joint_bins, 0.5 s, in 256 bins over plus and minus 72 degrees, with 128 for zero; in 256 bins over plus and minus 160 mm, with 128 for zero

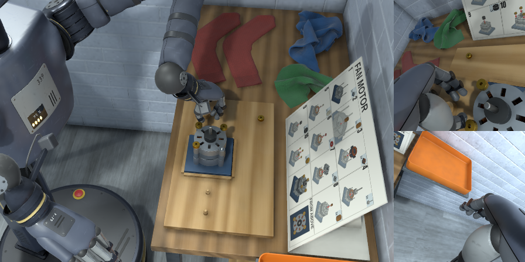R joints 99 76 -65 136 -97 93 -121, 404 -270 278, 0 0 -100, 100 0 0, 96, tips 15 -12 123, 21 106 124, 4 106 125, -13 107 122, -28 104 102. L joints 117 40 -125 128 74 -94 144, 443 234 115, 0 0 -100, -50 -87 0, 23, tips 7 -29 123, 24 -67 126, 6 -67 125, -10 -40 66, -22 -39 59. Torso joints 631. Camera 721 -523 1049, -24 58 -78, 92 38 0

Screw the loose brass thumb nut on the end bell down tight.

128 128 128 128 128 128 128 255 128 128 128 128 128 128 128 128 128 128 128 128 128 128 128 127 124 131 130 131 126 134 73 132 131 129 128 128 128 128 128 128 128 128 128 128 128 128 128
